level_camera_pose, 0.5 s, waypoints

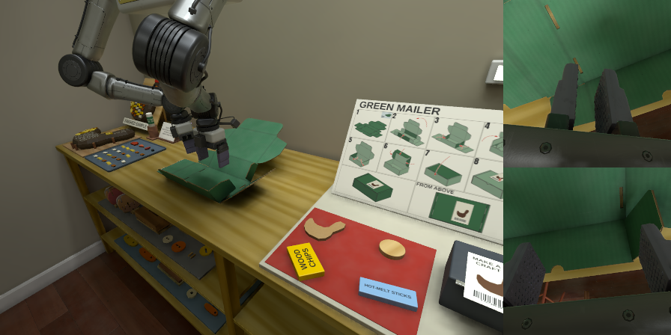R -151 350 768, 1 100 0, 76 -1 -66, 90. L -250 357 889, 13 99 -3, 28 -6 -96, 20. Base. Camera 478, -3 45 89, 100 7 0
R462588442501600500576499434090 L438589472513599497528494404020 B500500500

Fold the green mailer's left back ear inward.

R454612446500600500576500434090 L430587489524596485462495408000
